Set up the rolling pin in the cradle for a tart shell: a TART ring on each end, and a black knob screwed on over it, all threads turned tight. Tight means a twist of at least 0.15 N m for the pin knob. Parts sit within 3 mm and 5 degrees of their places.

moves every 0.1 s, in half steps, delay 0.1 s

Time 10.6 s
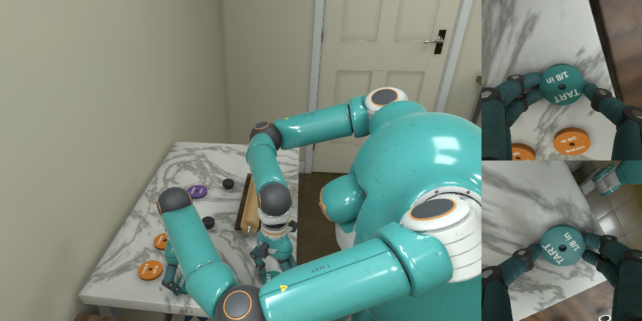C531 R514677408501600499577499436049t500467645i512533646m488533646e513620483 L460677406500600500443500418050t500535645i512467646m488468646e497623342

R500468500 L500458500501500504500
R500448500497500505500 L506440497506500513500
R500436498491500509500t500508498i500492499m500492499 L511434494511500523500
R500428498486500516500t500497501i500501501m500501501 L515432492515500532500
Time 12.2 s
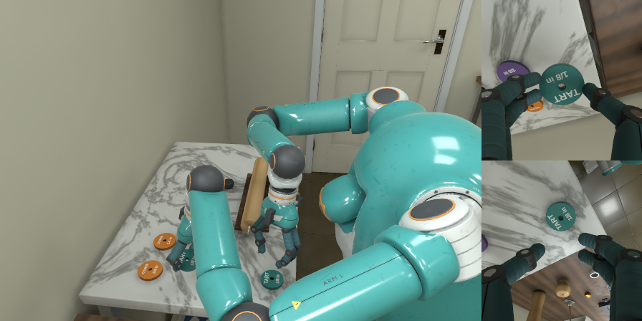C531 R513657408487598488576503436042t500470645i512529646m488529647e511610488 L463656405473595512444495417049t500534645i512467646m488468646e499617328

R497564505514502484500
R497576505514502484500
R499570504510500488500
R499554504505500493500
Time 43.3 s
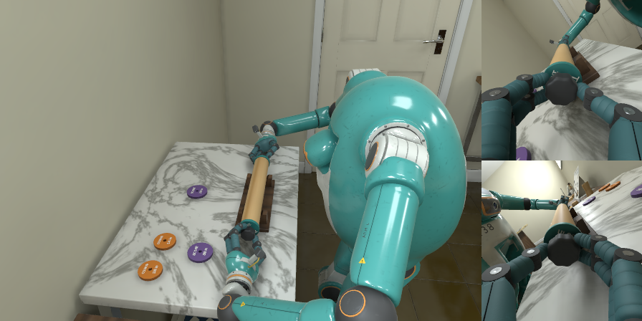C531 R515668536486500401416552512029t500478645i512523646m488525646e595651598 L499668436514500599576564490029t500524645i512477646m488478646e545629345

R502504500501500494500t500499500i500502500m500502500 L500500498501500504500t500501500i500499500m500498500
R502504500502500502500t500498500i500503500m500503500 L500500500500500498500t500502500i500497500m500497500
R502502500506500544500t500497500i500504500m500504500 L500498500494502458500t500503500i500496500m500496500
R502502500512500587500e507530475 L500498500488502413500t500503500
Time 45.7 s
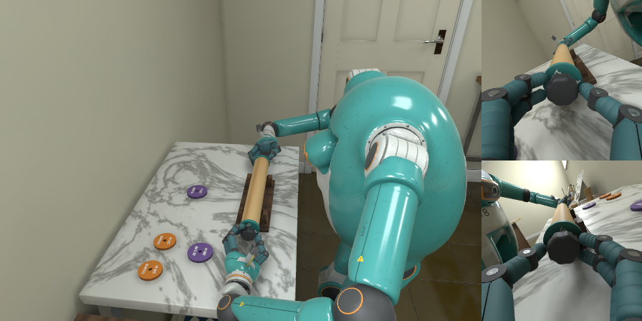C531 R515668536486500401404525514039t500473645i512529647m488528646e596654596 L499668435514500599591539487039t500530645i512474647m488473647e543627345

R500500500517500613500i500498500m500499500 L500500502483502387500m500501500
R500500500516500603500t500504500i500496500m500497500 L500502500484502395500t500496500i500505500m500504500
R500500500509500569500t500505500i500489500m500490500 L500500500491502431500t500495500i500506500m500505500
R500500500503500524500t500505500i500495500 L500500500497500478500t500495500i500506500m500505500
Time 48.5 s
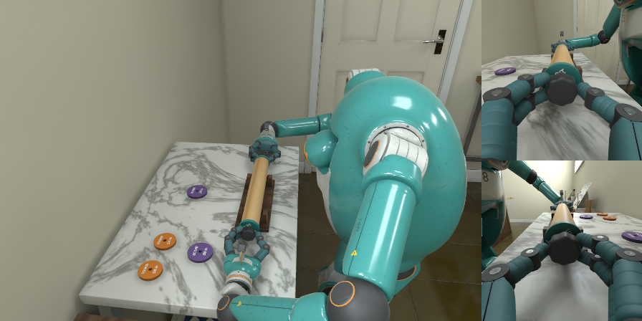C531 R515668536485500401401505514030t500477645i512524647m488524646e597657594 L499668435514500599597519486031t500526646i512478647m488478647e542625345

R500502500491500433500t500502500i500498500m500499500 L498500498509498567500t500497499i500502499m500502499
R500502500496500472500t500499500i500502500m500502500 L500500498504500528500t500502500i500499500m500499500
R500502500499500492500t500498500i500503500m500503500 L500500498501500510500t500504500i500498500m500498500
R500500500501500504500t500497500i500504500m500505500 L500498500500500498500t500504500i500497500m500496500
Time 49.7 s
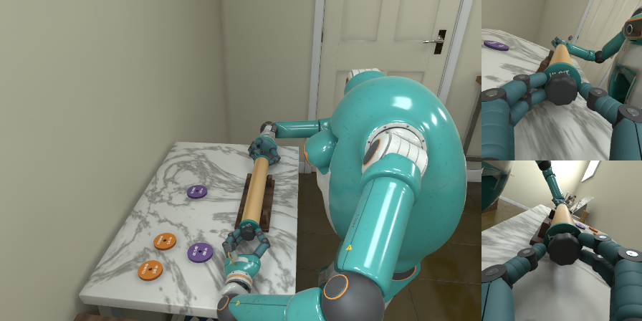C531 R515668537486500401416447512037t500473646i512527647m488527646e597663588 L499668435514500599590459487037t500528645i512474646m488474646e538621346

R502500500495500462500t500505500i500495500m500502500 L500500500505500538500t500498500i500505500m500499500
R502500500489500415500t500501499i500499499m500497499 L500500500511498585500t500496499i500502500m500503499
R500502500486500393500t500505498i500495498m500490498e499462538 L500500500514498607500t500490497i500505498m500507498e524528497
R500502500483498389500t500509497i500492497m500487497 L500502500515498611500t500485495i500507497m500510497
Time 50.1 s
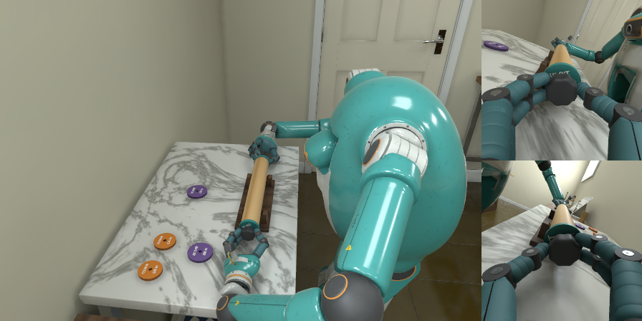C531 R515668537485500401408464514032t500477646i512524647m488527647e597661590 L499668435514500599596477486031t500525646i512478647m488475647e539622345

R500502500483498387500t500512496i500489497m500486497 L498502500517498611500t500490496i500505498m500507498
R500504500486500395500t500512496 L498502498516498603500t500489496i500505498m500508498
R502504500491500433500 L498500498509498565500t500488496i500506498
Rm500488497 L498500498503498526500t500486496i500507498m500510498
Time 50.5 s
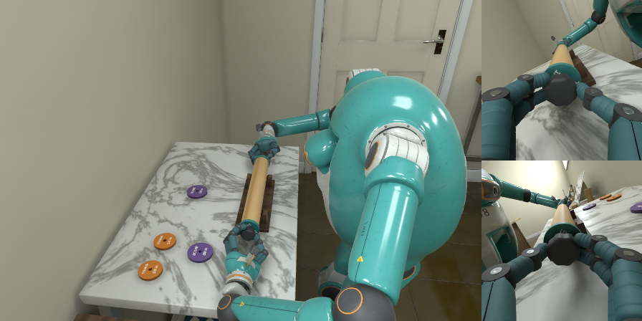C531 R515668536486500401410542513029t500477645i512523646m488524647e596653597 L499668436514500599583555488029t500524645i512478646m488477646e544628345

Lm500510497
hold
Li500508498
hold
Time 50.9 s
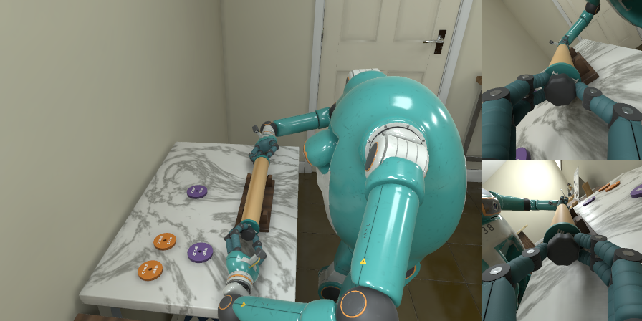C531 R515668536485499401416552512029t500477645i512523646m488524647e596652598 L499668436514500599576564490029t500523645i512478646m488476647e545629345

hold
hold
hold
hold
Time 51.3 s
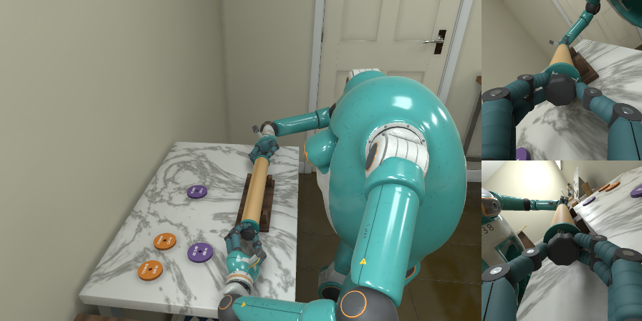C531 R515668536485499401416552512029t500477645i512523646m488524647e596652598 L499668436514500599576564490029t500523645i512478646m488476647e545629345

hold
hold
hold
hold
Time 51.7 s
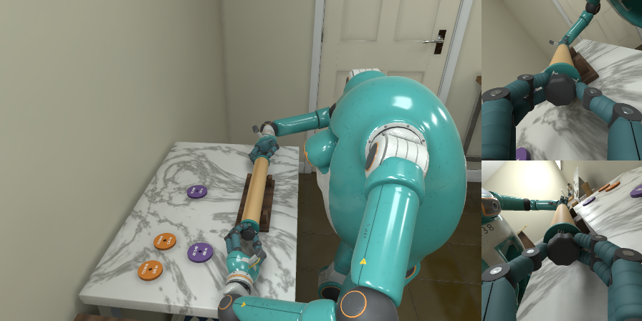C531 R515668536485499401416552512029t500477645i512523646m488524647e596652598 L499668436514500599576564490029t500523645i512478646m488476647e545629345

hold
hold
hold
hold
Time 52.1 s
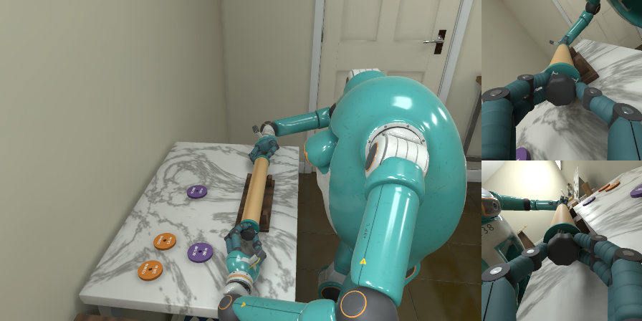C531 R515668536485499401416552512029t500477645i512523646m488524647e596652598 L499668436514500599576564490029t500523645i512478646m488476647e545629345

hold
R502504500502500498500t500507498i500494499m500493498 L496500499500500500500t500492498i500505499m500506499
R502504500501500496500t500501500i500499500m500499500 L498500498500500502500t500499500i500501500m500501500
R502504500499500496500t500499500i500501500m500501500 L498500498501500504500t500501500i500499500m500499500
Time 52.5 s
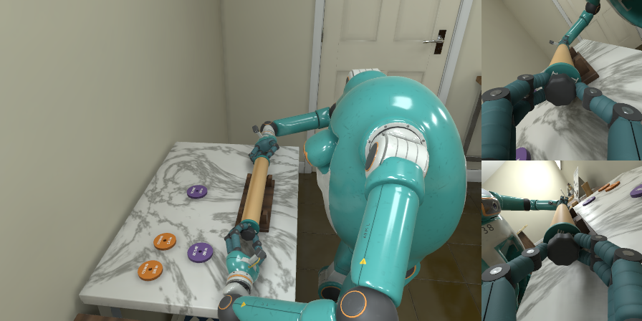C531 R515668536485500401416553512029t500477645i512523646m488524647e596652598 L499668435514500599576565490029t500523646i512478646m488476647e545629345

R502502500501498504500t500498500i500503500m500502500 L498500500499500496500t500502500i500497500m500497500
R502502500506500544500t500497500i500504500m500504500e501510492 L498500500494500456500t500503500i500496500m500496500
R500500500514500587500t500495500i500504500m500504500 L498500500486502413500t500505500i500495500m500495500
R500500500516500607500m500502500 L500500500484502393500i500496500m500497500
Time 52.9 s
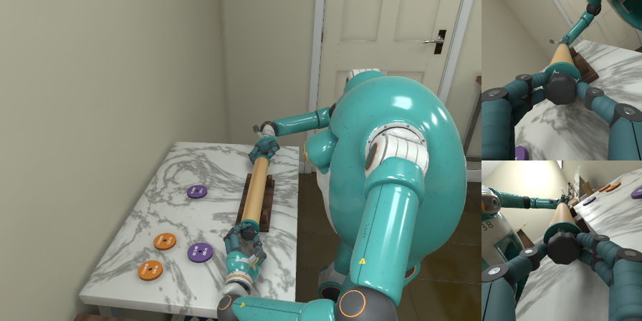C531 R515668536486500401411543513035t500474646i512526647m488527647e596653597 L499668435514500599582556489035t500526646i512475647m488473647e544628345

R500500500515500609500t500499500i500499500m500499500 L500500500483502389500t500501500i500499500m500501500
R500500500515500611500i500499500 L502500502485502387500
R500500500516502605500t500505500i500495500m500495500e502530467 L500500500486502395500t500495500i500504500m500505500
R500500500511502569500t500505500i500495500m500494500 L500500500491502431500t500494500i500505500m500506500
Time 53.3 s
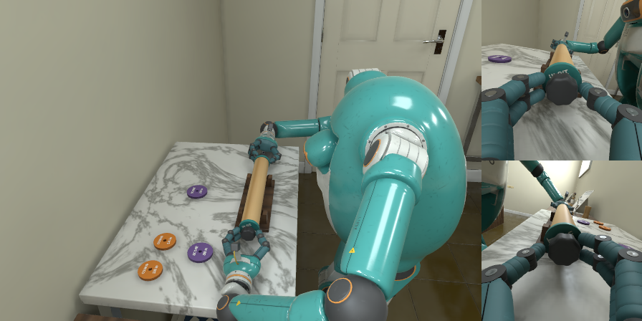C531 R515668537486500401408464513039t500471646i512528647m488528647e597661589 L499668435514500599596477487040t500529646i512472647m488472647e539622346

R500500500503500524500t500505500i500495500m500494500 L500500500497500476500t500494500i500505500m500506500
R500500500493498463500t500501500i500498500m500499500 L500500500505498538500t500499500i500505500m500506500
R500500500487498415500t500505498i500496498m500496498 L500500500511498585500t500497499i500501500m500502499
R500500500486500393500t500510496i500493497m500491497 L500500500514498607500t500492497i500504498m500505498
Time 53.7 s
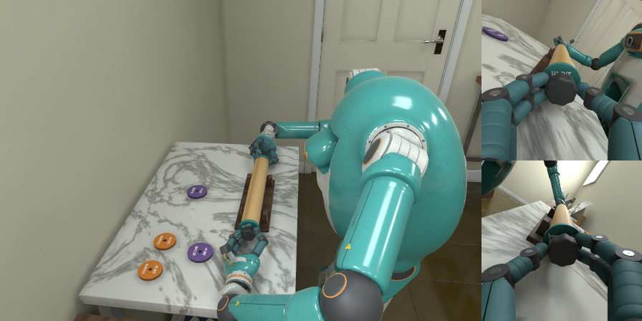C531 R515668537486500401416447512032t500475646i512524647m488525648e597662588 L499668435514500599591459487032t500526646i512477647m488477647e539621346

R500502500485500389500t500512496i500491497m500490497 L500500500517498611500t500486495i500508497m500508497
R500502500483500387500t500512496i500490497m500490497e495458539 L500500500517498611500t500484495i500510497m500510497
R500502502484500395500t500509497i500492498m500492498 L500500498514498603500t500489497i500507498m500508498
R500502502491500433500t500503499i500498499m500498499 L500500498509498567500t500497499i500502499m500503499
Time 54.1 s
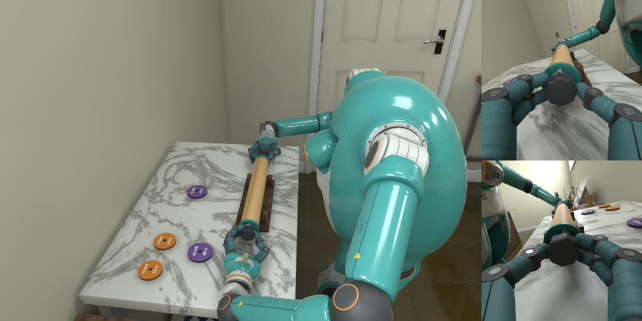C531 R515668536485500401404525514030t500476645i512523646m488524646e596655595 L499668436514500599591538487030t500524645i512477646m488478647e543626345

R502502502496500472500t500499500i500501500m500501500 L500500498504500528500t500502500i500499500m500499500
R502502502499500492500t500498500i500503500m500503500 L500500498501500510500t500503500i500498500m500498500
R500502500501500504500t500497500i500503500m500504500 L500500498499500496500t500504500i500497500m500496500
R500500500506500544500t500497500i500503500m500504500 L500500500494500456500t500504500i500495500m500495500
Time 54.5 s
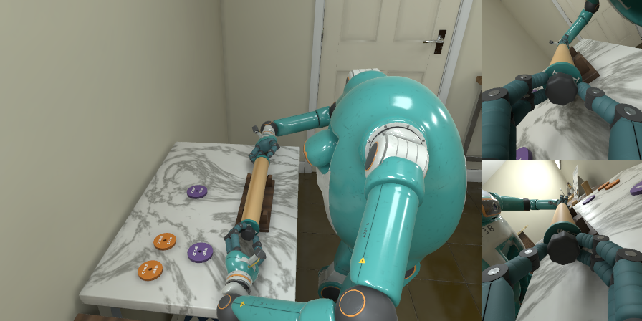C531 R515668537485500401417555512033t500475645i512525646m488525647e596651598 L499668435514500599574566489034t500527646i512476646m488476647e545628345

R500500500513500585500t500497500 L500500500488502413500m500495500
R500500500516500607500e506536469 L500500500486502393500t500501500
R500500498517500611500t500501500m500499500 L500500500483502389500t500499500i500501500m500501500
R500500498515500611500t500504500i500497500m500497500 L500502502483502389500t500495499i500504500m500505499
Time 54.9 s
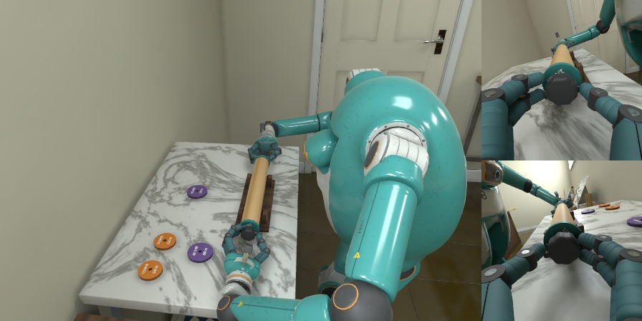C531 R515668537486500401401505514040t500471645i512528646m488529647e597657594 L499668435514500599597519487042t500530646i512471647m488471647e542625345

R500500500514500605500t500503500 L500500500486502395500t500496500i500503500m500504500
R500500500509500569500t500504500i500490500m500495500 L500500500491502431500t500495500i500505500m500506500
R500500500503500524500t500504500i500496500m500499500 L500500500497500476500t500495500i500505500m500505500
R500500500495500462500t500504500i500496500m500501500e503482520 L500500500505500538500t500495500i500505500m500502500
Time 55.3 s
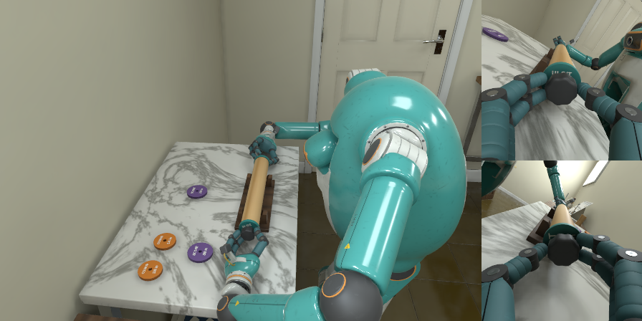C531 R515668537486500401422439512033t500475645i512524646m488526647e597664586 L499668435514500599586450488034t500526645i512475647m488475647e538620346

R500500500488500415500t500502499i500499499m500497499 L500500500512498585500t500501500i500505500m500500499
R500500500486500393500t500506498i500495498m500492498 L500500500514498607500t500497499i500502500m500504499
R500502500483500387500t500511496i500490497m500489497 L500502500517498613500t500491497i500504498m500508498
R500502500483500387500t500512496 L500502500517498613500t500486496i500507498m500510498
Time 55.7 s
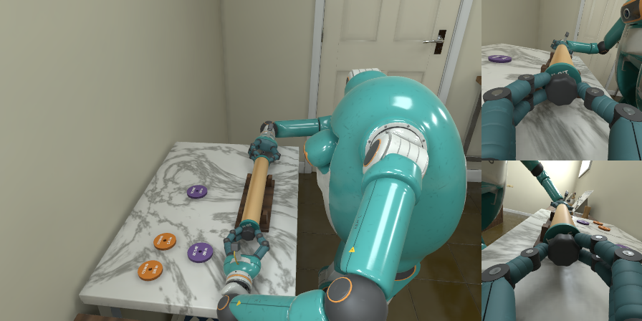C531 R515668536485500401402483514030t500477645i512523646m488525646e597659592 L499668435514500599599498486031t500526646i512478647m488476647e540623345

R500502502486498395500t500508497i500493498m500493498e493460535 L500502500514498603500t500490497i500505498m500507498
R502504502491498433500t500503500i500498500m500498500 L498500500509498567500t500497500i500501500m500502500
R502504502496500472500t500499500i500501500m500501500 L498500498504500528500t500502500i500499500m500499500
R502504502499500492500t500498500i500503500m500503500 L498500498501500508500t500503500i500497500m500497500
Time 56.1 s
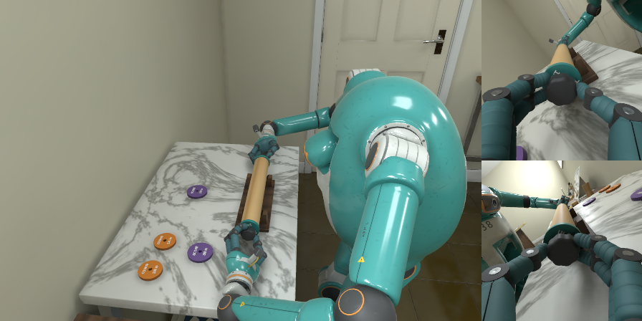C531 R515668536486500401415551512030t500477645i512522646m488525646e595652598 L499668435514500599577563489030t500525646i512479647m488477647e544628345

R502504500501500504500t500497500i500504500m500504500 L498500500499500496500t500504500i500496500m500496500
R502500500506500544500t500497500i500503500 L500500502494500456500t500505500i500495500m500495500
R502498500514500587500t500497500m500501500e507528475 L500498502488502413500t500503500i500494500
R500500500516500607500i500502500 L500498500484502393500i500496500
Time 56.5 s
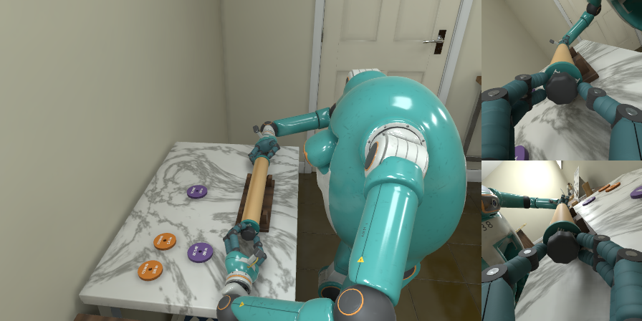C531 R515668537485500401411543513037t500473645i512526646m488528646e596653597 L499668435514500599582555488038t500529646i512475647m488473647e544627345

R500500500517500611500t500500499i500499500m500498500 L500500500483502389500t500498500i500500499m500501500
R500502500515500611500t500501500i500499500e501536464 L500502500485502387500i500502500
R500500500514500605500t500504500i500496500m500496500 L500500500486502395500t500495500i500504500m500505500
R500500500509500569500i500495500m500495500 L500500500489502431500t500494500i500510501m500506500
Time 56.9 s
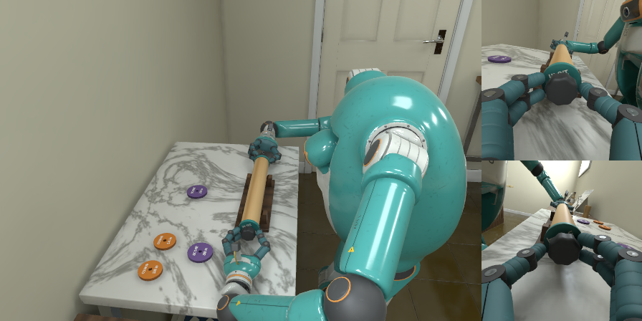C531 R515668537486500401408464513038t500472645i512527647m488527646e597661589 L499668435514500599596477486040t500529646i512472646m488472647e539622346

R500500498503500524500t500504500i500495500 L500500500495500476500t500494500i500505500m500506500
R500500500495500464500t500504500i500499500m500501500 L500500500505498538500t500499500i500505500m500506500
R500500500489500415500t500502499i500498499m500498499 L500500500513498585500t500496499i500503499m500502499
R500500500485500391500t500507498i500494498m500494498 L500500500516498607500t500491497i500507498m500505498
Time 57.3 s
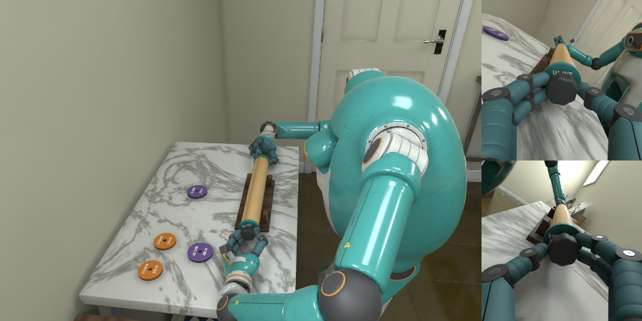C531 R515668537486500401416447512032t500475645i512524647m488525647e597663587 L499668435514500599590459488032t500526646i512477647m488477647e538620346

R500500500483500387500t500511496i500489497m500489497e497460541 L500500500517498613500t500485495i500511497m500508497
R500500500483500389500t500510497i500491498m500491498 L500500500515498613500t500485495i500512496m500510497
R500500500484498395500t500507498i500493498m500494499 L500500498514498605500t500489497i500509498m500507498e524530499
R500502500491498433500t500502500i500498500m500499500 L500498498509498567500t500497499i500503499m500502499
